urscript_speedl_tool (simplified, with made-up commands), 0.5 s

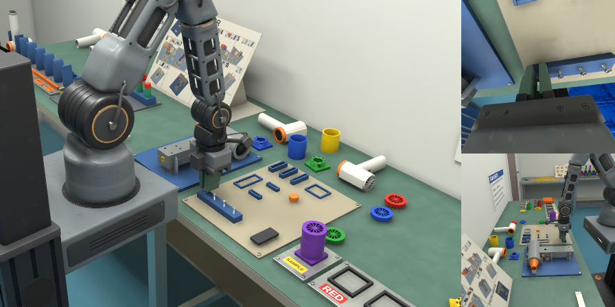R -21 749 1222, 0 100 0, 64 0 -77, 8. Base. Camera 787, 2 48 88, 100 -4 0

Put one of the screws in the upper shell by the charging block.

speedl(in_tool([0.002, -0.039, -0.137, 0.00, 0.00, 0.00]), a=5)
rq_move(237)
set_base([0.000, 0.000, 0.000])
